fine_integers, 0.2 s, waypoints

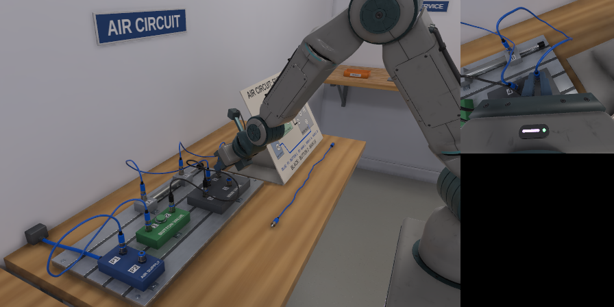R 639 -48 78, 68 -24 -69, -34 -94 0, 11. Base. Camera 185 715 516, 44 -80 -41, -87 -49 0
63943,-4829,7839,27369,-4745,11619,1061,0,0,0

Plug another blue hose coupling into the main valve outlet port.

64046,-4839,7830,27368,-4742,11617,2561,-4,0,-1
